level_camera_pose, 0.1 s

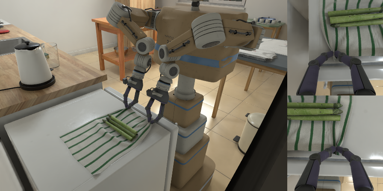R -68 527 796, -29 91 -29, -70 0 71, 0, tips 0 -6 147, 0 9 148. L 42 525 681, -30 91 -29, -70 0 72, 0, tips 0 5 146, 0 -11 147. Base. Camera 1409, 1 51 86, 100 -2 0
R483632449471591471430500571000t500500500i500500500 L511631420470591471430500572000t500500500i500500500 B500500500

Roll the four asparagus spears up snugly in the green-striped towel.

R487630453476594476430500571000t500516492i500477489 L515630424475594475430500572000t500485493i500522490
